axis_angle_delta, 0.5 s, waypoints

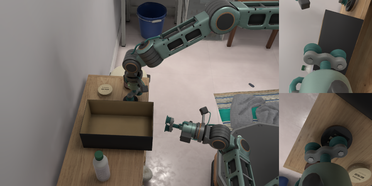R 690 -40 577, -1 0 -100, 58 82 0, 40. L 539 107 624, 100 -9 -1, -1 2 -100, 40. Camera 513 673 1419, 14 -65 -75, -98 -21 0

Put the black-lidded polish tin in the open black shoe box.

right position: 0.0 0.0 0.1
left position: 1.4 -0.7 -3.0; rotation: -0.06 -0.11 0.99 14.8
